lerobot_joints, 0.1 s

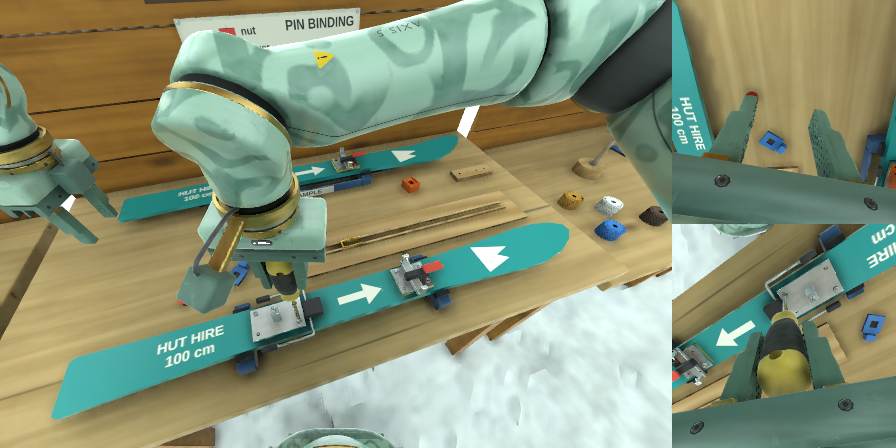R joints 118 1 -92 108 -102 99 -103, 314 66 219, 0 0 -100, 2 100 0, 32. L joints 86 73 -66 111 137 -130 -6, 428 392 195, 0 1 -100, 100 2 0, 46. Torso joints 314. Base. Head 0 49. Camera 154 0 507, 66 0 -75, 0 -100 0
{"right_j1.pos": 118.0, "right_j2.pos": 0.8, "right_j3.pos": -92.4, "right_j4.pos": 108.2, "right_j5.pos": -101.9, "right_j6.pos": 98.8, "right_j7.pos": -103.4, "right_grip.pos": 29, "left_j1.pos": 85.5, "left_j2.pos": 73.3, "left_j3.pos": -65.7, "left_j4.pos": 110.6, "left_j5.pos": 137.5, "left_j6.pos": -130.0, "left_j7.pos": -5.5, "left_grip.pos": 42, "t1.pos": 313.6, "forward.pos": 0.0, "left.pos": 0.0, "turn_left.pos": 0.0, "pan.pos": 0.1, "tilt.pos": 48.7}

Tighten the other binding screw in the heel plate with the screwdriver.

{"right_j1.pos": 118.7, "right_j2.pos": 1.3, "right_j3.pos": -93.1, "right_j4.pos": 108.2, "right_j5.pos": -100.6, "right_j6.pos": 97.9, "right_j7.pos": -131.3, "right_grip.pos": 0, "left_j1.pos": 85.9, "left_j2.pos": 73.3, "left_j3.pos": -65.7, "left_j4.pos": 110.6, "left_j5.pos": 137.8, "left_j6.pos": -130.3, "left_j7.pos": -5.3, "left_grip.pos": 42, "t1.pos": 312.1, "forward.pos": 0.0, "left.pos": 0.0, "turn_left.pos": 0.0, "pan.pos": 0.1, "tilt.pos": 48.7}
